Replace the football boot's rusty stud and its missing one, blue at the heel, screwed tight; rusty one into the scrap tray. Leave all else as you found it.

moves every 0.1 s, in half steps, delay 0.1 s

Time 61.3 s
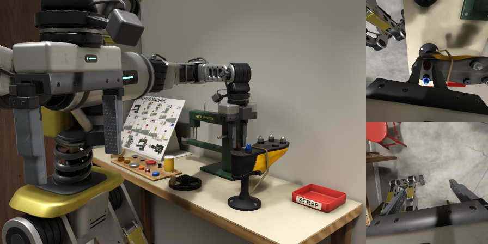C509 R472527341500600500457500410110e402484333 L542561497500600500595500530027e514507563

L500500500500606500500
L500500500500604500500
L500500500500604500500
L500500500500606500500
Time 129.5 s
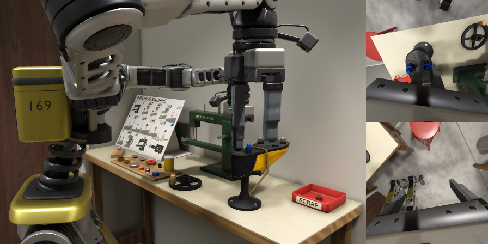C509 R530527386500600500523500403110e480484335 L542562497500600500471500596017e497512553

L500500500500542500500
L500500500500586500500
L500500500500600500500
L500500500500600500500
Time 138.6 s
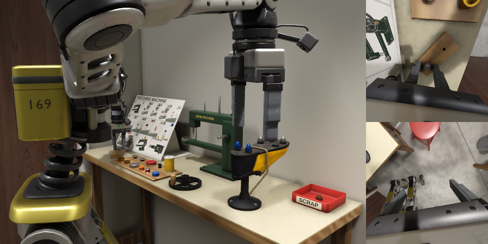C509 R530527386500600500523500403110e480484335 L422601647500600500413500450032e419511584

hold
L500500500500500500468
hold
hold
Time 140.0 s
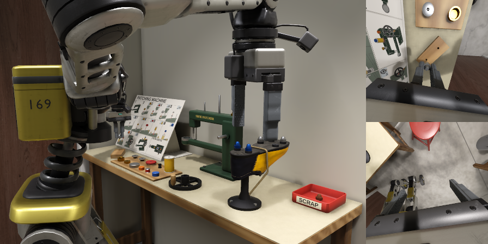C509 R530527386500600500523500403110e480484335 L425581642500600500414500450017e400505577

L556446417500498500500
L562460408500496500500
L562464406498496500500
L563466404
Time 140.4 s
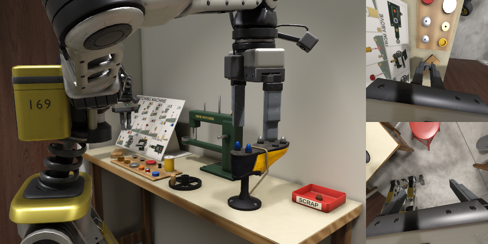C509 R530527386500600500523500403110e480484335 L436571625500600501415500448017e392500572

L563466404496496499500e486488487
L563466404e491496492
L563466404498496500500e496498497
L563466404e507500505
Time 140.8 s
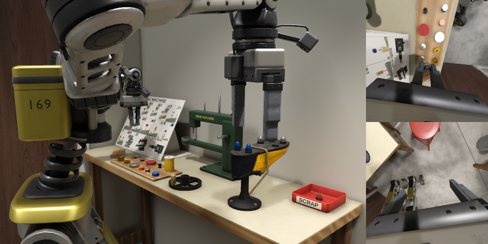C509 R530527386500600500523500403110e480484335 L451562602500600501416501445017e388496568

L565466404496498499500e514502513
L569468405496496499500e530506524
L574470410e546514535
L578472419498498500500
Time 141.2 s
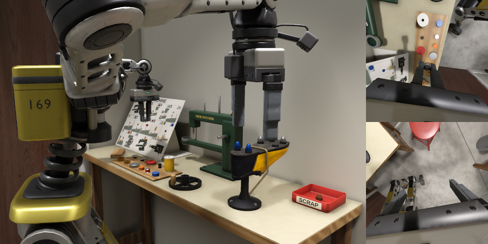C509 R530527386500600500523500403110e480484335 L466554582500600501418500443017e395498573

L587474427498496500500
L592478434
L597480439498496500500
L598480441498496500500
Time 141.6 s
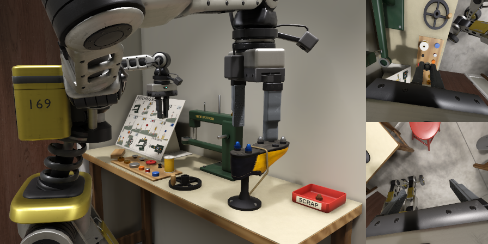C509 R530527386500600500523500403110e480484335 L486549567500600500419500441017e417504584

L600480443500496500500
L600480443500496500500e633522506
L600480443500496500500
L600480443
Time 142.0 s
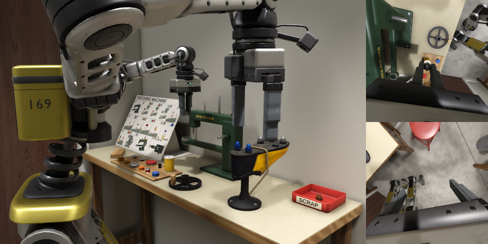C509 R530527386500600500523500403110e480484335 L509544554499600500421499438017e447509585

L600482441500498498500e613492472
Re500500500 L598482441498496498500e602464464
L598482441500496498500e594454456
L598482441e593456446
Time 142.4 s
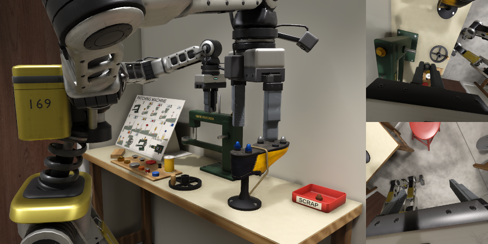C509 R530527386500600500523500403110e480484335 L528541543499600500423499437017e466506580

L597484437500498498500e587464439
L594490432498496498500
L590496429
L589498425500498500500
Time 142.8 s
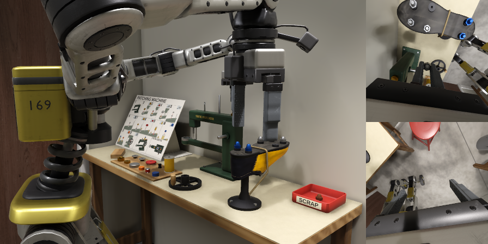C509 R530527386500600500523500403110e480484335 L549538529500600500424500435017e486498566

L588500423500496498500
L583510424500496498500
L576526431
L557544447498498498500
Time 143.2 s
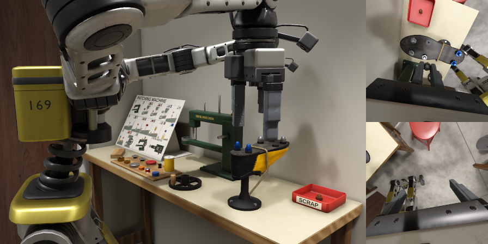C509 R530527386500600500523500403110e480484335 L570540510499600500426500433017e505497537

L529558475498496498500
L511558496
L504542501
L500524500500500500500
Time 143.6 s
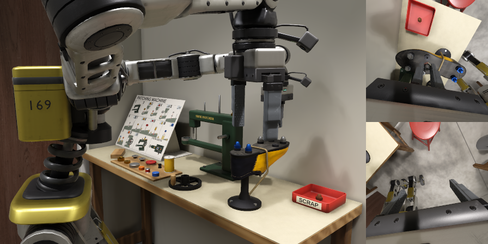C509 R530527386500600500523500403110e480484335 L574551507500600500427500431017e507502533

hold
hold
hold
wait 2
L500508500
